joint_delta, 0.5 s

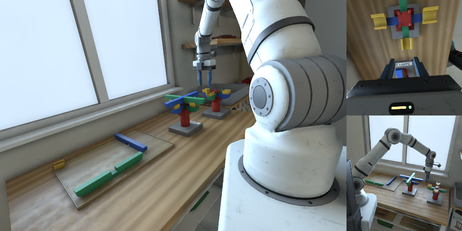R joints 66 37 83 0 60 48, 311 -560 212, 0 -1 -100, -92 40 -1, 47. Torso joints 481. Base. Camera 150 319 371, 36 -87 -35, -93 -35 -11

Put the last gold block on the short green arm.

R389433588505478628500 B500500500
